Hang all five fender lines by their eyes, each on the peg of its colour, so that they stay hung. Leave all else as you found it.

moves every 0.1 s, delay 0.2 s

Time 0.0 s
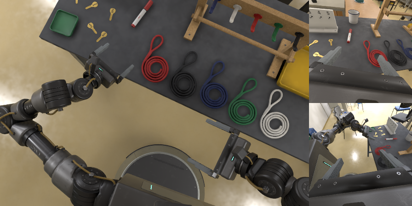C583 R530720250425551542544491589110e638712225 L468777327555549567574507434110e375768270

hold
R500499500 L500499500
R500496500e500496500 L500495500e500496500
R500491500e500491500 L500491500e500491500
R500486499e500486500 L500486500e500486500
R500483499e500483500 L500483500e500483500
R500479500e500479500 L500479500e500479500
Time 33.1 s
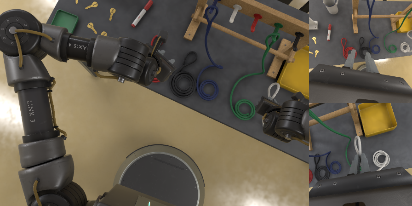C583 R599764285522586547590502456007e635674237 L509735313536586537573500431030e428664305

R473456520504486499500
R473456519504485499500e492470502
R471456520504485499500
R471456522504486499500
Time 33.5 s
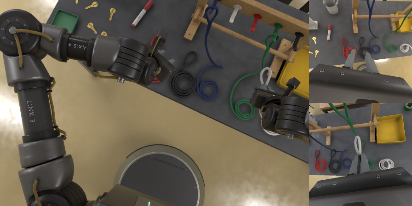C583 R588745293513583555597502475007e632663239 L509735313536586537573500431030e428664305

R472459524503487499500
R472464528503488500500
R472469533503489500500
R475476535502492500500
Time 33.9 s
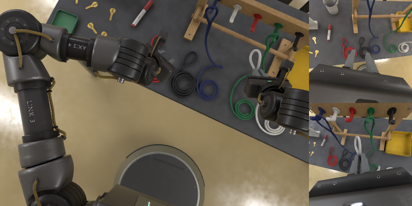C583 R576728302503580560600501495007e628652240 L509735313536586537573500431030e428664305

R477482537502494500500
R479489537
R482494535501498500500e475499515
R487497527
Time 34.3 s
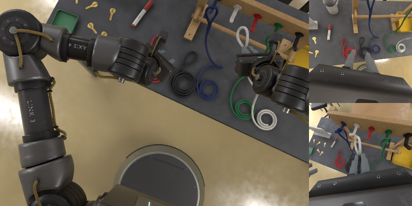C583 R566718317496578562600501506007e621648244 L509735313536586537573500431030e428664305

R493498518
R498500508
hold
hold
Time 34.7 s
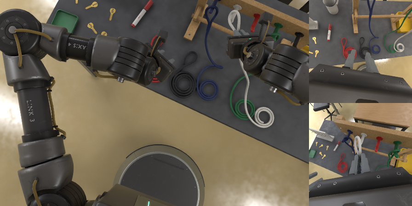C583 R561717327495578562600501507007e613648249 L509735314536586537573500431030e428664305

hold
hold
hold
hold
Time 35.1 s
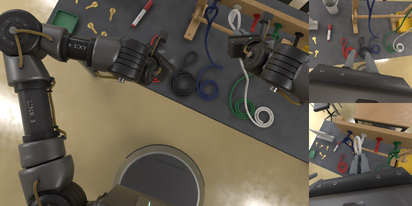C583 R561717327495578563600501507007e612648249 L510735313536586537573500431030e428664305

R500501500499501507500
R500502501498503513500
R501503501497504517500
R500505502497503517500
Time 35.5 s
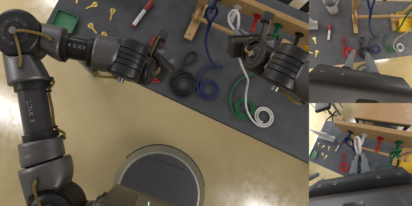C583 R561718328492578562600507505007e614649249 L509735313536586537573500431030e428664305

R500510502498502512500
R500513502499501507500
R500515502
R500516502
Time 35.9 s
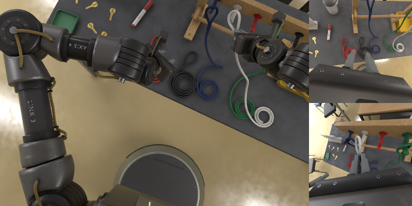C583 R561720328479577560597525501007e621656246 L510735313536586537573500431030e428664305

R501516503
R503515505
R504512506
R503510505500500500524
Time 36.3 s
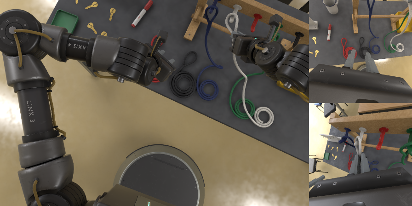C583 R561727330478577560596528501007e621662247 L509735313536586537573500431030e428664305

R502506503
hold
hold
hold
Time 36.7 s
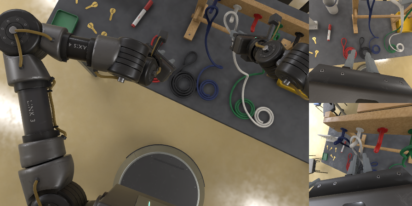C583 R562731332477577560596528501021e621665247 L509735314536586537573500431030e428664305

hold
R500500500
hold
hold
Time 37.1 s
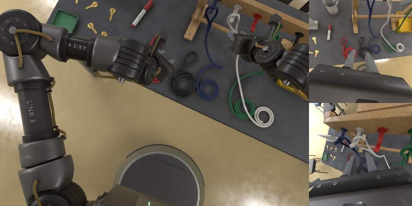C583 R562731331478577560596528501031e621665247 L509735313536586537573500431030e428664305

hold
hold
hold
hold
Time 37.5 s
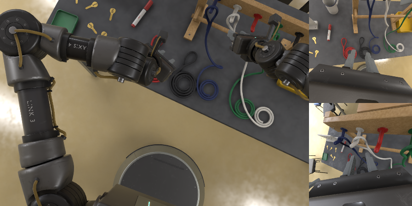C583 R562731332478577560596528501031e621665247 L509735313536586537573500431030e428664305

hold
hold
hold
hold
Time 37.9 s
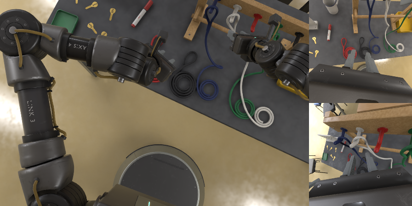C583 R562731332478577560596528501031e621665247 L509735313536586537573500431030e428664305

hold
R503499492 L505507502500500500494
R506497483 L510516504
R512496474 L516528507500501501500
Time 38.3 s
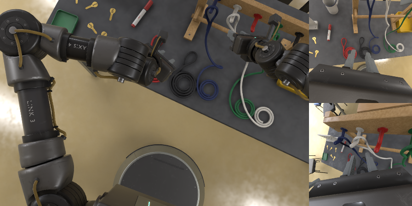C583 R562731331478577560596528501031e621665247 L510735314536586537573500431030e428664305

R517496467500499499540 L521536509500502501500
R522497462499497497500e528491476 L523543511500502500500
R525499460499495496500e529490473 L522546511500502500500
R529502459499493495500 L518548511
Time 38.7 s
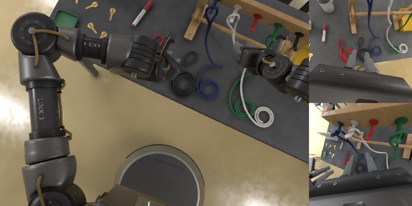C583 R568729320478577560596526501031e629664242 L517747317535586536571500430024e434672307

R532504459499492494500 L515548510e512532498
R533505460498491493500 L512548509501501499500
R534505460498491493500 L509548509
R535506459498491493500 L506550508
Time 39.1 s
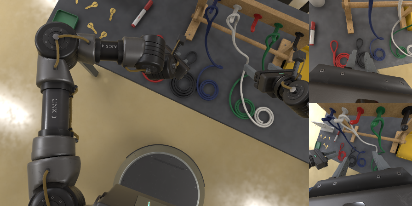C583 R580730303478579557598519511071e641661229 L524767321536586535570500429024e440686306

R534505459498491493500 L504548507500500500500
R534505460498491493500e523498457 L503546506
R534505461499491493500 L503541506
R531505464499492493500 L501531504
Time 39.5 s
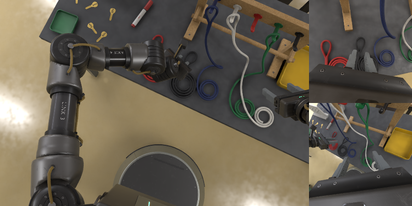C583 R594732286480583552597510523071e653661213 L527787325536587535570500428024e443700304

R527504468499493494500 L501520502
R519503477498495496500 L500509501
R512502486499497497500
R505501494
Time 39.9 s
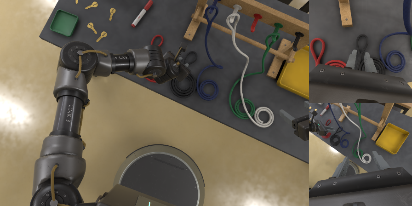C583 R605734273481585550595502532071e660662196 L528798326536586535570500428024e446708301

hold
hold
hold
L500506500500501500500
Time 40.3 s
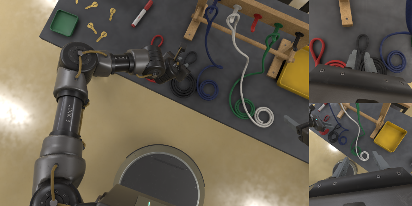C583 R608735270482586549594500535071e661663192 L527799326536586535570500428024e446708301

L500512499
L500515499
L500514500
L500512500500501499500
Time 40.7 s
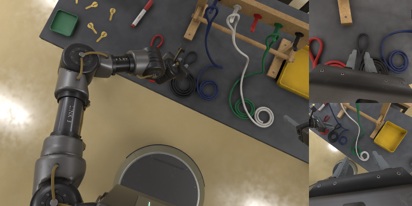C583 R608735270482586549594500535071e661663192 L527802326536586535569500428024e446710300

L500510499
hold
L500502500
hold
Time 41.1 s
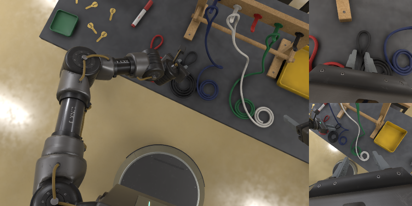C583 R608735270482586549594500535071e661662192 L528807326537586535569500427024e447713299

L500500500
L500500499500500500476
hold
hold
L500500500
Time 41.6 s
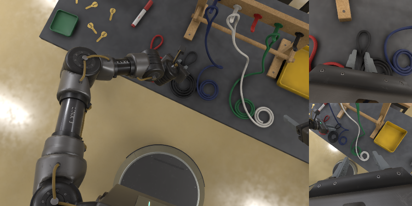C583 R608735270482586549594500535071e661662192 L528807326537586535569500427024e447713299

hold
hold
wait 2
L500491497
L500481494e497487505
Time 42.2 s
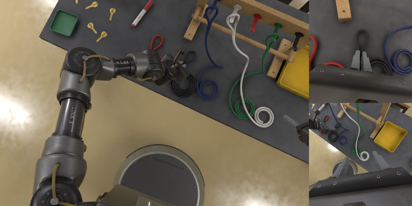C583 R608735270482586549594500535071e661662192 L528807326537586535569500427006e447713299

L500468490
L500460487
L502455485
L505452485500500500500
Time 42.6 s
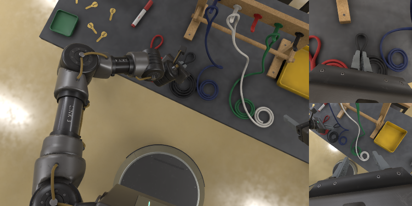C583 R608735270482586549594500535071e661662192 L528799324537586535569500427006e445709301

L510451485501500500500
L515451486501501499500
L522451487501502499500e520470508
L527453487501503498500e526468506
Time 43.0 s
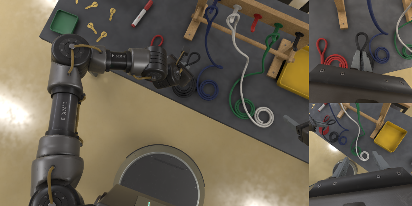C583 R608735270482586549594500535071e661662192 L529780318538586536569500427006e444699304

L531454488502503498500e530470504
L534455488502504497500
L534456489502504497500
L534455489502504497500
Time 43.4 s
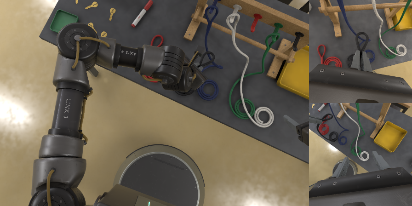C583 R608735270482586549594500535071e661662192 L540761312541584536566500425006e454686307

L533455489503503497500
L533456489502503497500
L536457490502504497500
L538459491502504497500
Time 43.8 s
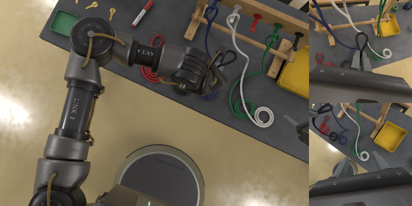C583 R608735270482586549594500535071e661662192 L553742308547581537562500422006e466675306

L541464494502503498500
L543470498502502498500
L544477502501502498500
L544483504501501498500
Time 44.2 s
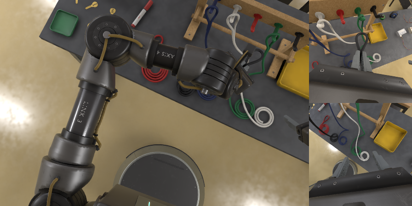C583 R608735270482586549594500535071e661662192 L567727305551578537559500419006e478665303

L542489507
L539494508501501499500
L530497507
L520499505
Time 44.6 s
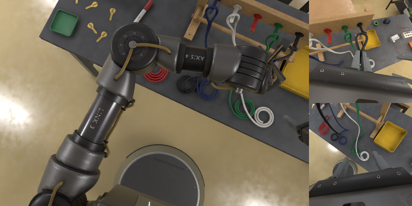C583 R608735270482586549594500535071e661662192 L587718306553577537557500418006e492661296

L509500503
hold
hold
hold
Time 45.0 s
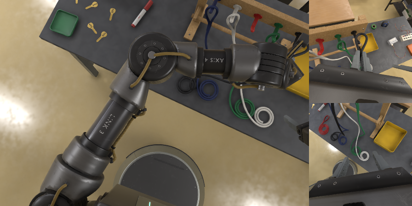C583 R608735270482586549594500535071e661662192 L597718308553576537556500417006e499661292

hold
hold
hold
hold
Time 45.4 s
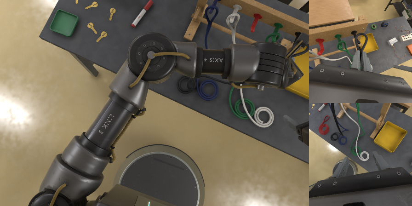C583 R608735270482586549594500535071e661662192 L597718308554576537556500417006e499661292

L497507502
L495514503
L496518504
L499517504
